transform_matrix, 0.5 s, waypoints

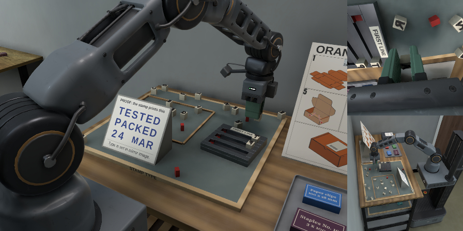R 616 -157 78, 0 0 -100, 100 1 0, 19. Base. Camera -141 -353 469, 75 45 -47, 52 -86 0
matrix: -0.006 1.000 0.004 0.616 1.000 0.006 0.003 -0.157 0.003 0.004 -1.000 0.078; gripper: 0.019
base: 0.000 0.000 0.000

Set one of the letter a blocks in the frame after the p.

matrix: 0.083 0.997 -0.005 0.515 0.997 -0.083 0.008 -0.154 0.008 -0.006 -1.000 0.078; gripper: 0.013
